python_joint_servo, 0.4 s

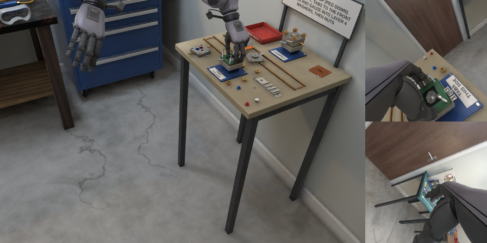R joints -17 26 135 159 94 -157, 339 -368 291, -13 -48 -87, 90 -42 10, 96, tips 15 -12 123, 26 105 124, 5 106 125, -16 106 122, -40 102 103. L joints -13 2 93 16 -45 -25, 384 252 72, 1 1 -100, -95 30 -1, 53, tips 13 -12 124, 23 -78 125, 5 -80 125, -12 -43 55, -28 -39 51. Torso joints 734. Base. Camera 1108 -761 797, -52 53 -66, 70 72 3
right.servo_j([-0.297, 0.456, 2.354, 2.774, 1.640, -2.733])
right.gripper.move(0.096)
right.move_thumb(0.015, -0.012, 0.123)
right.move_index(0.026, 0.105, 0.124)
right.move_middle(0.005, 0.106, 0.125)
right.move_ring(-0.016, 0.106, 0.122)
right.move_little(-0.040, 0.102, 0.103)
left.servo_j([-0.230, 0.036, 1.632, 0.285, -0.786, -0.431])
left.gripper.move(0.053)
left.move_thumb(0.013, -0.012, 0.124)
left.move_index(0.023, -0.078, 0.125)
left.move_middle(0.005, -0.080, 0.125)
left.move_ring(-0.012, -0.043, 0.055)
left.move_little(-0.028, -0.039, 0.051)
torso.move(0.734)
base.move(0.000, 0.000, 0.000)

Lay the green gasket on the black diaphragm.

right.servo_j([-0.297, 0.457, 2.354, 2.775, 1.640, -2.733])
left.gripper.move(0.079)
left.move_thumb(0.015, 0.001, 0.124)
left.move_index(0.024, -0.095, 0.126)
left.move_middle(0.005, -0.095, 0.125)
left.move_ring(-0.012, -0.041, 0.063)
left.move_little(-0.026, -0.037, 0.059)
